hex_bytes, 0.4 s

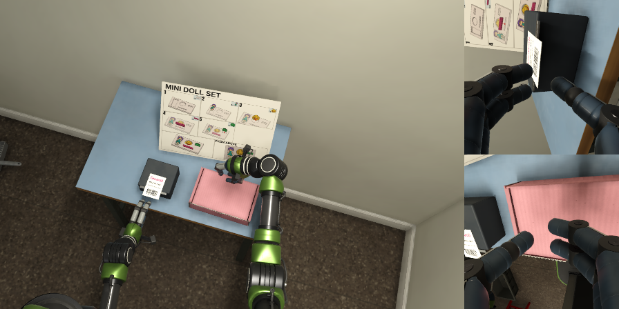R 75 1513 549, -32 94 10, 90 34 -28, 14, tips 0 -16 145, 12 15 146, -12 15 147. L -202 1595 453, 28 26 93, -7 97 -25, 18, tips 0 18 146, 12 -17 147, -12 -17 147. Base. Camera 2477, 6 92 38, 100 -6 0

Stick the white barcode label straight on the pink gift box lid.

800800800800800800E138008008008008008008008008008217D99697E47DF7EDDC5800800800800800800800800800800800800
